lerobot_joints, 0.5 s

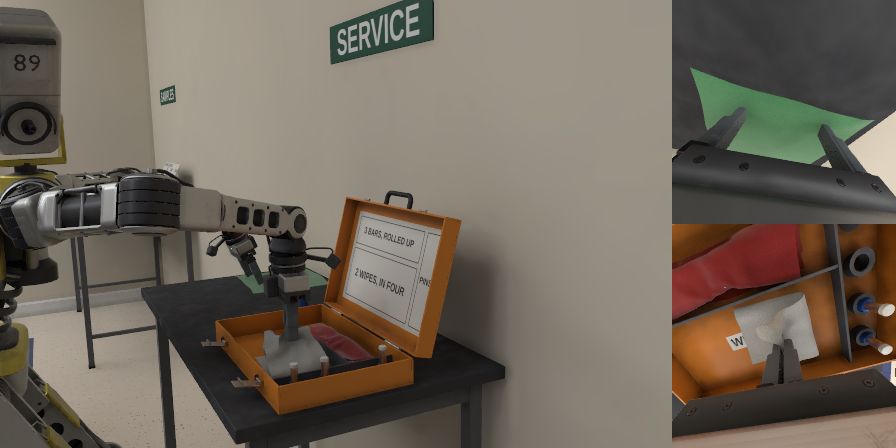R joints 106 61 -117 94 -83 76 36, 459 -353 73, 1 0 -100, -10 -99 0, 3. L joints 90 46 -110 73 -96 52 -148, 605 321 22, 38 0 -93, 0 100 0, 101. Torso joints 356. Base. Camera 64 -1391 450, 42 89 -16, 90 -43 -3
{"right_j1.pos": 106.4, "right_j2.pos": 61.5, "right_j3.pos": -117.4, "right_j4.pos": 93.9, "right_j5.pos": -83.3, "right_j6.pos": 76.4, "right_j7.pos": 35.6, "right_grip.pos": 3, "left_j1.pos": 90.4, "left_j2.pos": 45.7, "left_j3.pos": -109.8, "left_j4.pos": 72.7, "left_j5.pos": -95.8, "left_j6.pos": 52.0, "left_j7.pos": -148.2, "left_grip.pos": 92, "t1.pos": 355.9, "forward.pos": 0.0, "left.pos": 0.0, "turn_left.pos": 0.0}

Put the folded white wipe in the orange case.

{"right_j1.pos": 102.7, "right_j2.pos": 56.4, "right_j3.pos": -117.6, "right_j4.pos": 94.8, "right_j5.pos": -85.2, "right_j6.pos": 73.2, "right_j7.pos": 44.5, "right_grip.pos": 0, "left_j1.pos": 90.4, "left_j2.pos": 45.7, "left_j3.pos": -109.7, "left_j4.pos": 72.6, "left_j5.pos": -95.8, "left_j6.pos": 51.9, "left_j7.pos": -148.2, "left_grip.pos": 92, "t1.pos": 356.2, "forward.pos": 0.2, "left.pos": 0.0, "turn_left.pos": 0.0}
